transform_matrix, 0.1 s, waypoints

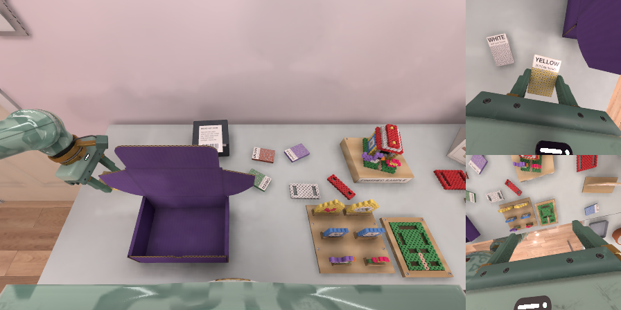R 312 -477 357, 0 0 -100, 0 -100 0, 110. L 395 337 96, -2 -25 -97, -99 10 -1, 49. Base. Head 0 55. Camera 116 0 612, 57 0 -82, 0 -100 0
right matrix: 1.000 -0.002 -0.002 0.312 -0.002 -1.000 -0.001 -0.477 -0.002 0.001 -1.000 0.357; gripper: 0.110
left matrix: -0.102 -0.995 -0.019 0.395 -0.962 0.104 -0.252 0.337 0.252 -0.007 -0.968 0.096; gripper: 0.049
base: 0.000 0.000 0.000
head: 0.001 0.961

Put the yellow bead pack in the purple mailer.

right matrix: 1.000 -0.001 0.000 0.312 -0.001 -1.000 0.000 -0.477 0.000 0.000 -1.000 0.357
left matrix: -0.106 -0.994 -0.022 0.322 -0.961 0.108 -0.256 0.378 0.257 -0.006 -0.966 0.132; gripper: 0.043
base: 0.000 -0.001 0.000
head: -0.012 0.960
